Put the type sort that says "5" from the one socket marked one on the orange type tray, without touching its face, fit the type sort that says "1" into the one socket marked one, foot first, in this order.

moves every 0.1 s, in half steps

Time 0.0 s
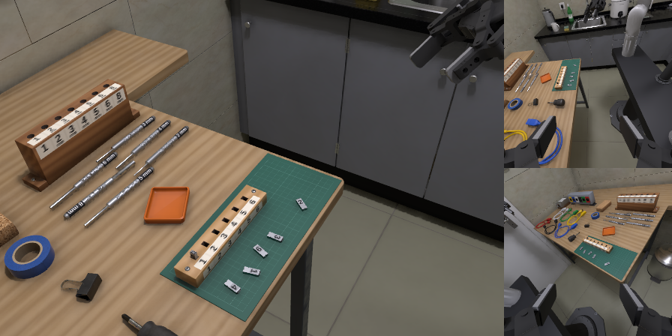C542 R551575375427561469487532594086e644483344 L483570263534561572585513449085e526486202

hold
R491504498500498500497
R480508494502494502490
R459516485506486501500
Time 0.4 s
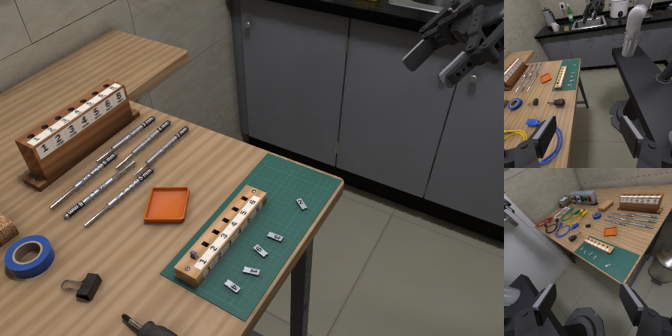C542 R548577374428561467483531594085e644482347 L483570263534561572585513449085e526486202

R437524479510478500482
R422530474511474502500
R417532471511472504490
R413534470513470504500
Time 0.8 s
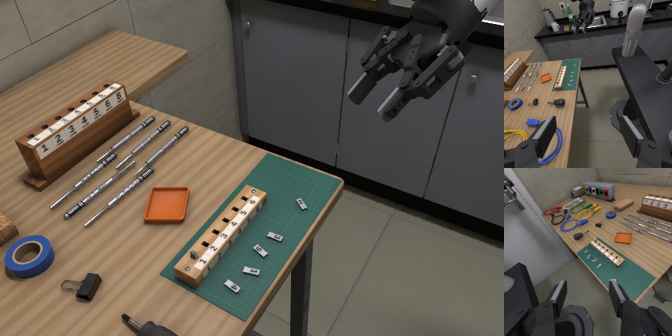C542 R530583368435563458463523590060e634481367 L483570263534561572585513449085e526486202

R413534470513470504492
R413534470513470504500
R413534470513470504491
R413534470513472504500
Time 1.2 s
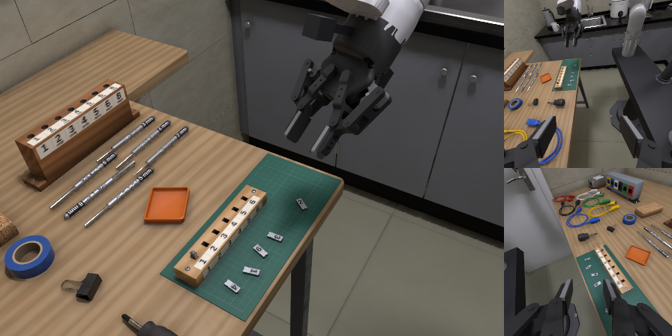C542 R511591361445566449442514580044e615485387 L483570263534561572585513449085e526486202

R411532470513472504492
R411532470513470504500
R411534470513470504492
R413536472513472504500
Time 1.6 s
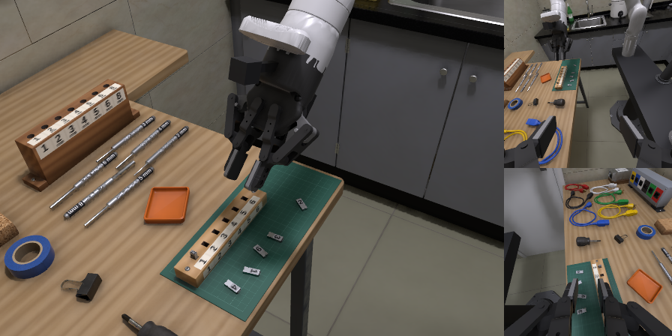C542 R491599355456570444425505566029e592495395 L483570263534561572585513449085e526486202

R417536471513474502497
R432540474511478502500
R451544477507486503500
R468548482502494502500
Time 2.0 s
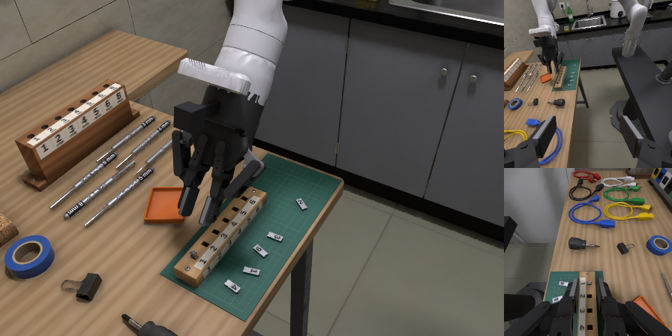C542 R477608349464574443416500554026e574506395 L483570263534561572585513449085e526486202

R483546483
R491538487
R496526491
R497514496
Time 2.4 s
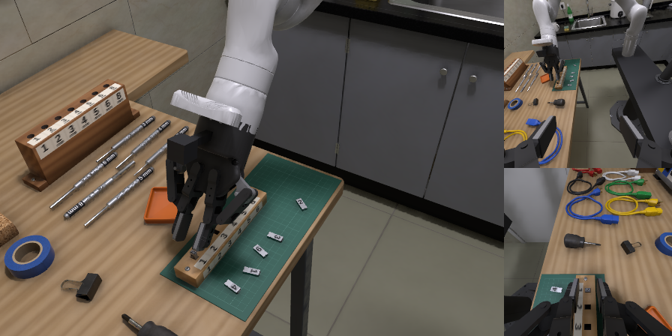C542 R475616347464574443416500554026e568511396 L483570263534561572585513449085e526486202

R500504500
hold
R500500502
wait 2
R500504500
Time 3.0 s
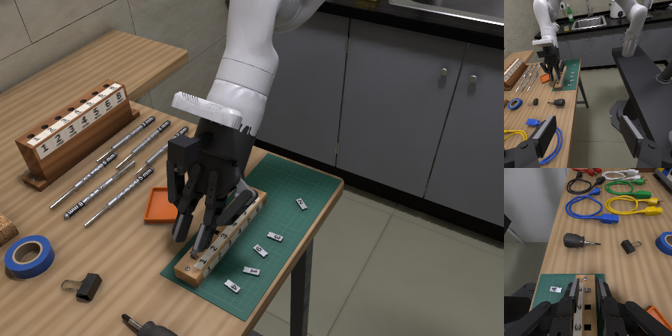C542 R475616347464574443416500554026e568512396 L483570263534561572585513449085e526486202

R500510500502498500496
R502518500
R502520500500500500493
R500516500
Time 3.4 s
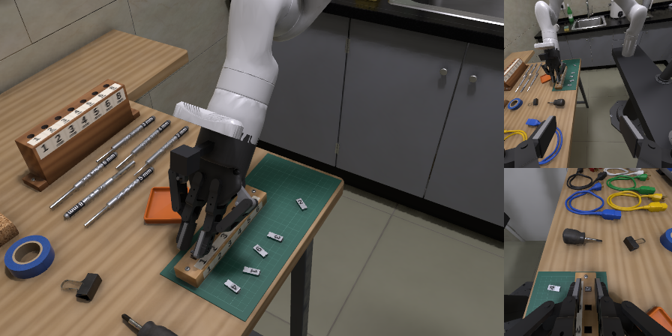C542 R475620347464574443415500553019e567513397 L483570263534561572585513449085e526486202

R500508500
hold
R500502500
hold
R500500500500500500488
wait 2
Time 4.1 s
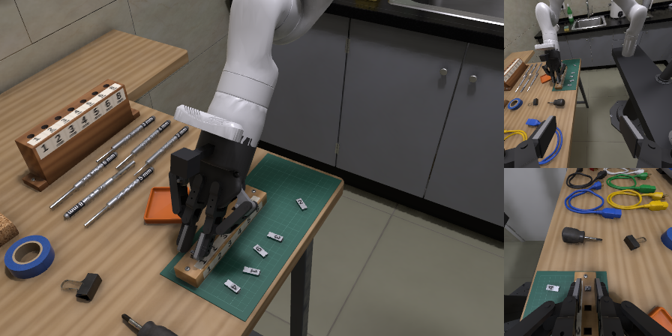C542 R475621347464574443415500553019e566514397 L483570263534561572585513449085e526486202

R500500500
hold
hold
hold
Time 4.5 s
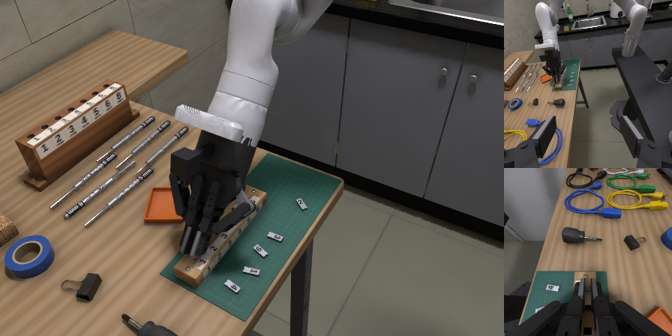C542 R475621347464574443415500553008e566514397 L483570263534561572585513449085e526486202

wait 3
R500496500
R500488500
R500480500
R500476500
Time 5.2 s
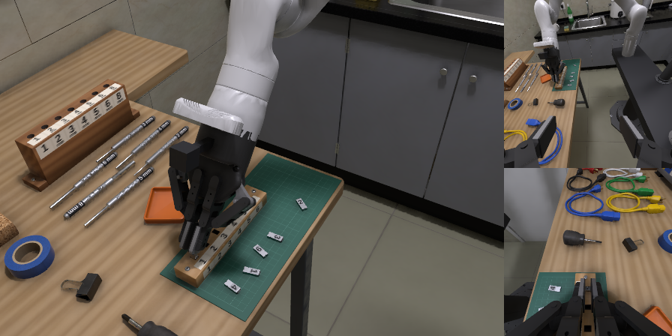C542 R475618347464574443415500553008e567512397 L483570263534561572585513449085e526486202

R500474500
R498474500
R494482511
R488492525
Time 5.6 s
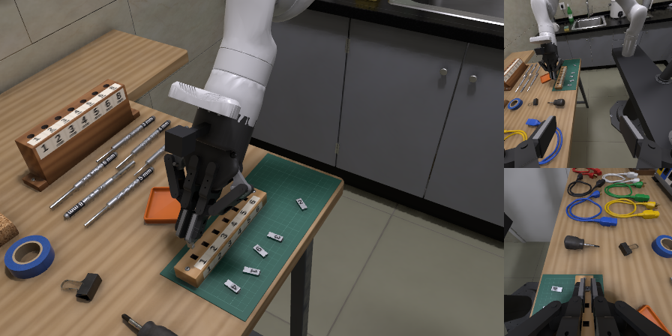C542 R474613348464574443415500553008e569510395 L483570263534561572585513449085e526486202

R477498549
R466502568
R459506583e475538527
R459514583
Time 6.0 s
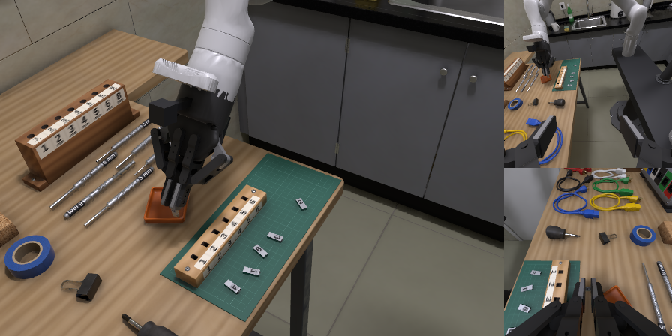C542 R467614364464574443416500554008e565516400 L483570263534561572585513449085e526486202

R465520572
R472526556
R482524536
R489516518
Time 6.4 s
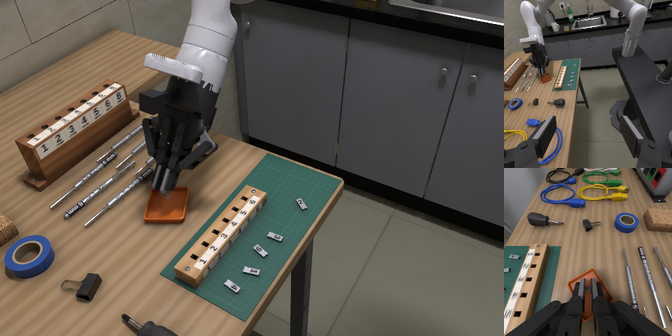C542 R462619375464574443415500553008e560526406 L483570263534561572585513449085e526486202

R495508505
hold
hold
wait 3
R500498498
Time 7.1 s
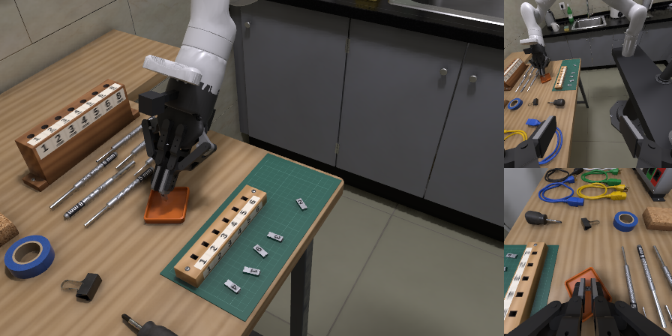C542 R461619376464574443415500553008e560527407 L483570263534561572585513449085e526486202

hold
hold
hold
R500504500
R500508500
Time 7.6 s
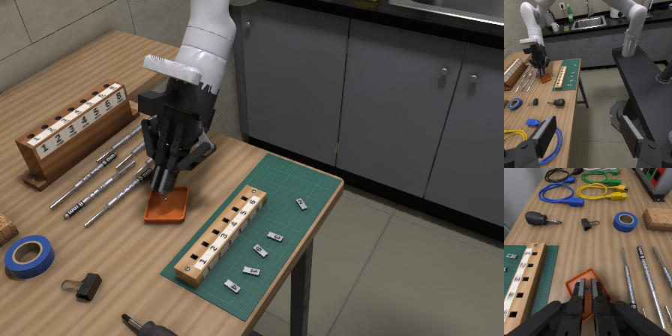C542 R461619375464574443415500553008e560526407 L483570263534561572585513449085e526486202

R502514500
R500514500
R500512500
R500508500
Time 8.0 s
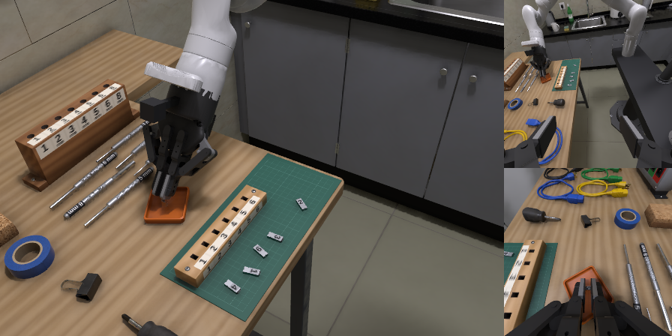C542 R461622375464574443415500553008e559528407 L483570263534561572585513449085e526486202

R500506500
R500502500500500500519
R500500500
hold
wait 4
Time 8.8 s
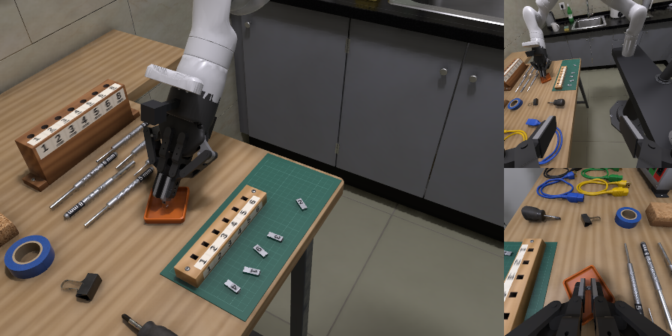C542 R461623375464574443415500553008e559528407 L483570263534561572585513449085e526486202

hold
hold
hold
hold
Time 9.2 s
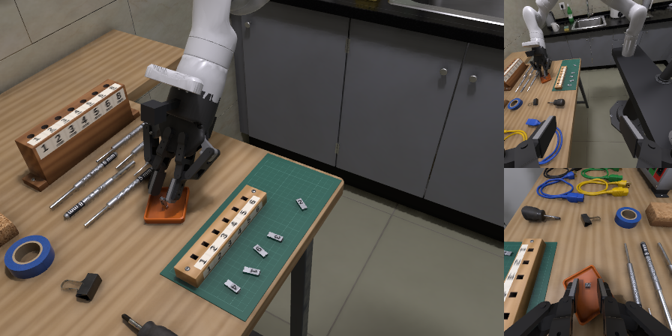C542 R461623375464574443415500553027e559528407 L483570263534561572585513449085e526486202

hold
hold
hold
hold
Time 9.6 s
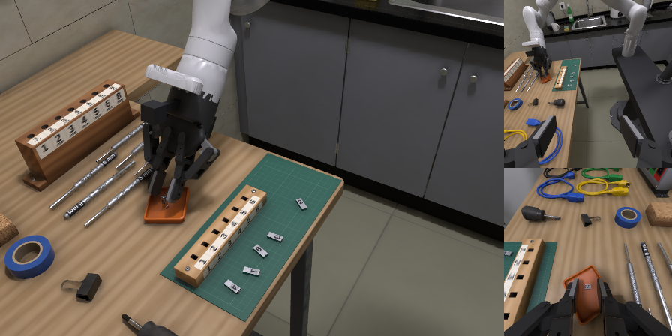C542 R461623375464574443415500553027e559528407 L483570263534561572585513449085e526486202

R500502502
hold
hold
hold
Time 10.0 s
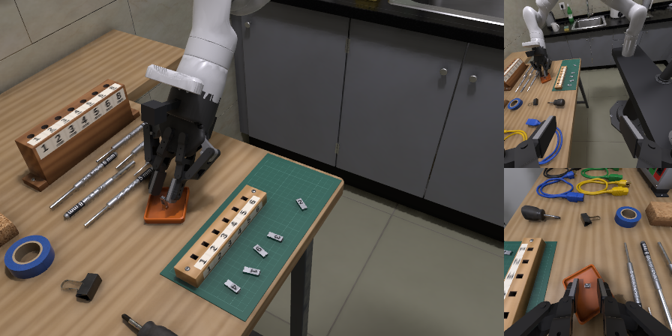C542 R461623376464574443415500553027e559528407 L483570263534561572585513449085e526486202

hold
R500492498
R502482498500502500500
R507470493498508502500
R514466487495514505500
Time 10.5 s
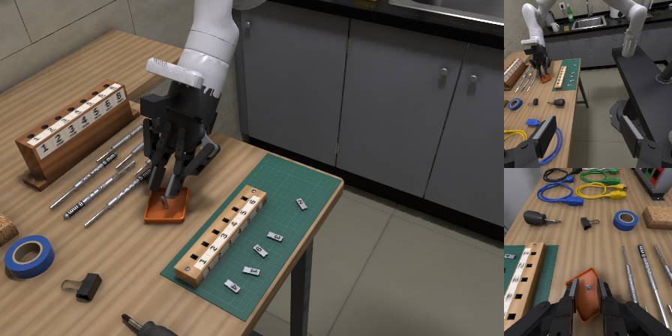C542 R462619375462573443417500556027e561525407 L483570263534561572585513449085e526486202

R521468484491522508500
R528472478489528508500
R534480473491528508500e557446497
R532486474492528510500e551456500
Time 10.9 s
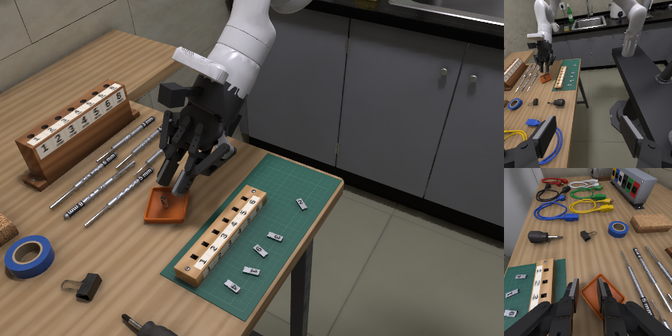C542 R467613369448567447429500570027e573513407 L483570262534560572585513449085e526486202

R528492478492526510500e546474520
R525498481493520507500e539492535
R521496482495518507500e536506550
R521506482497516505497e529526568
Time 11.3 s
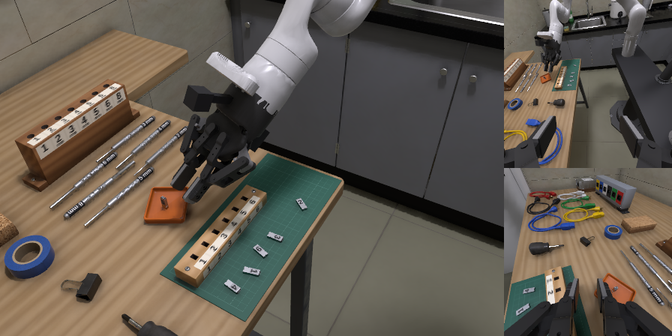C542 R473612365435561454442499582027e582510414 L483570263534560572585513449085e526486202

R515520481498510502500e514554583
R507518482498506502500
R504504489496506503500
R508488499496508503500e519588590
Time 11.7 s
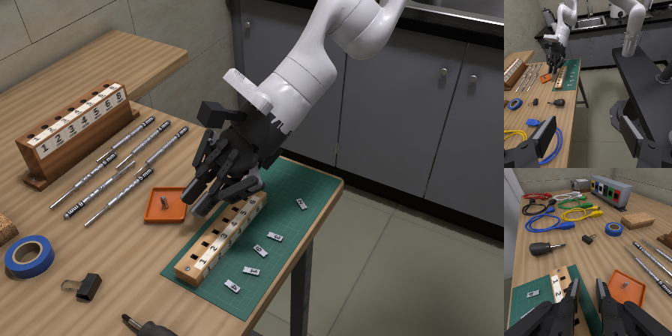C542 R476615361431559458448500585024e585524432 L483570263534560572585513449085e526486202

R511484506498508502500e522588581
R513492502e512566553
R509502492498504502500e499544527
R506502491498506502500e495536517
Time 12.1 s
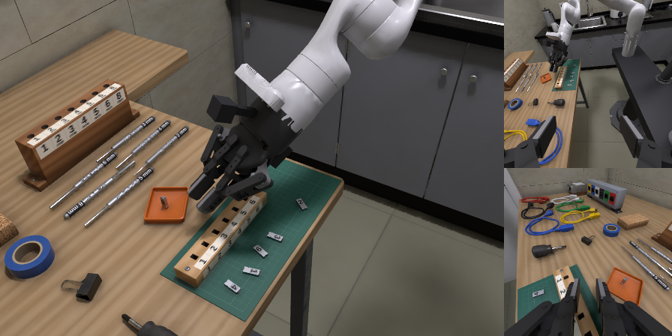C542 R478613361428558461452500588024e587539444 L483570263534560572585513449085e526486202

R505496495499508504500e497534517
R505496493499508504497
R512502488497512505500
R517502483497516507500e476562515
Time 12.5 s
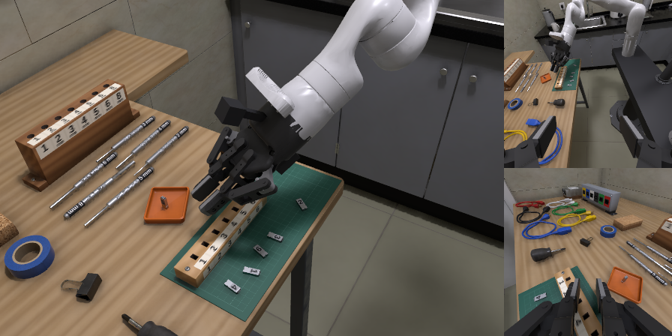C542 R480613360424555465458500591024e586547448 L483570263534561572585513449085e526486202

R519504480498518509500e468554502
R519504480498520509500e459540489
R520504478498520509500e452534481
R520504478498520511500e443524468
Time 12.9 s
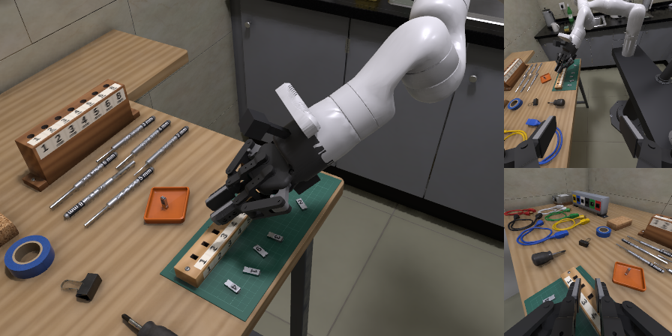C542 R484613356417549475471500596021e579557447 L483570263534561572585513449085e526486202

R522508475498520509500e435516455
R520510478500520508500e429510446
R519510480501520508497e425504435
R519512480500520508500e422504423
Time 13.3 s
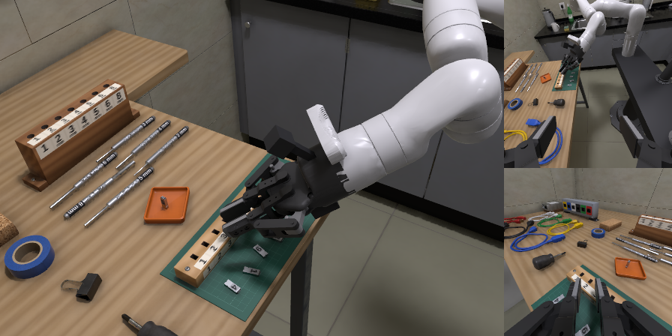C542 R489615351411543487486500599021e565560437 L483570263534561572585513449085e526486202

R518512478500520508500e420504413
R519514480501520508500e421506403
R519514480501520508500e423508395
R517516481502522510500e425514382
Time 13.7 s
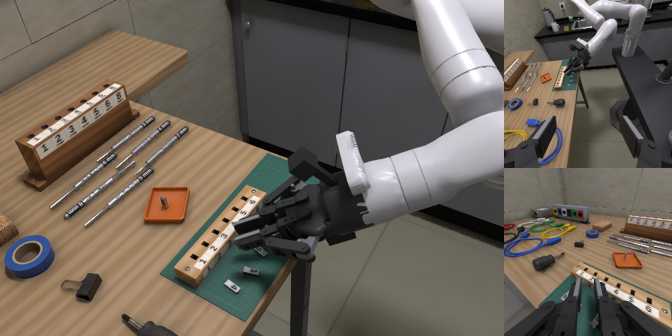C542 R493617347407537500500501600018e549561419 L483570263534561572585513449085e526486202

R515518481504524509500e429520373
R515520483504524509500e439522371
R513520485503522507500e455506380
R508518488503518506500e471484390
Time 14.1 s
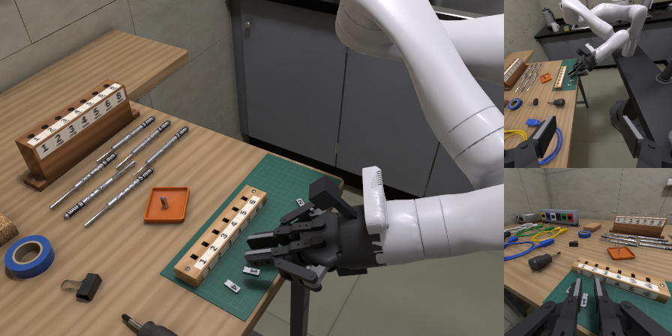C542 R497621344406530515516501599018e537565394 L483570263534561572585513449085e526486202

R506518491505516505500e483462389
R507516493503514506500e492452385
R505510493503514506500e499460398
R503508495503514504500e501476418
